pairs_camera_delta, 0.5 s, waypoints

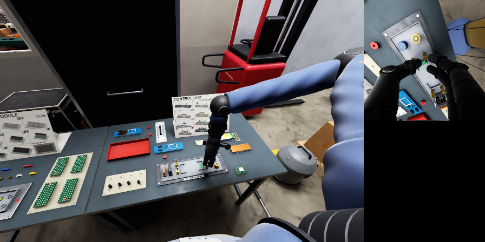R 153 222 760, -2 77 64, -33 60 -73, 12, tips 0 -18 177, 15 17 178, -15 17 178. Base. Head -12 43. Camera 781, 0 -73 -68

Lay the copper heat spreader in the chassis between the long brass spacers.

position x=+77 y=-56 z=+8 rotation rx=+0.7 ry=-6.5 rz=-6.6 grip=+41 thumb thumb_x=+0 thumb_y=-21 thumb_z=+0 index index_x=+0 index_y=+21 index_z=+0 middle middle_x=+0 middle_y=+21 middle_z=+0 | base forward=+0 left=+0 turn_left=+0.0 | head pan=-0.1 tilt=+0.0
